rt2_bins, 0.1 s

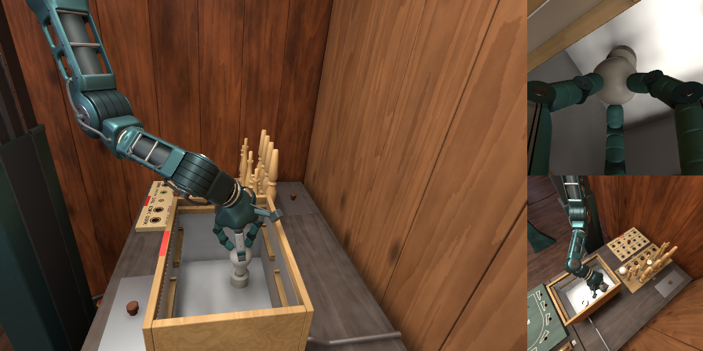R 469 -173 122, 13 9 -99, -82 -55 -16, 30, tips 0 -22 152, 19 11 152, -22 13 154. Base. Camera 436 -673 557, 13 89 -44, 99 -10 8

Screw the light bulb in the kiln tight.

0 128 128 127 132 132 89 229 128 128 128 128 128 128 128 128 128 128 128 128
